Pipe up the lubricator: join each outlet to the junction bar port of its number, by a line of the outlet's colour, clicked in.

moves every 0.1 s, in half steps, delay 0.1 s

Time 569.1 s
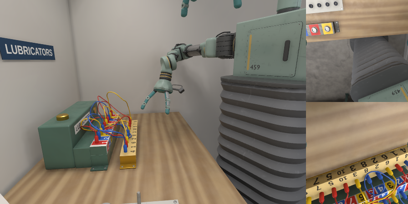C513 R511558455477593471444463426142t500418647i571541647m429541647e552487535 L538464370500600500454500589142t500582647i571459647m429459647e583425319

hold
hold
hold
hold
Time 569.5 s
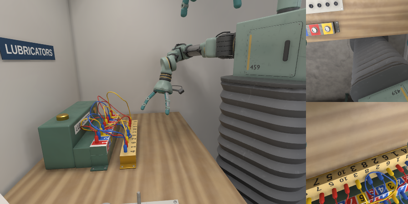C513 R511558455477593471444463426142t500418647i571541647m429541647e552487535 L538464370500600500454500589142t500582647i571459647m429459647e583425319

hold
hold
hold
hold
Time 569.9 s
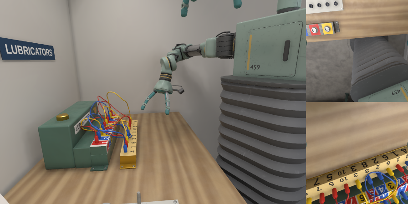C513 R511558455477593471444463426142t500418647i571541647m429541647e552487535 L538464370500600500454500589142t500582647i571459647m429459647e583425319

done
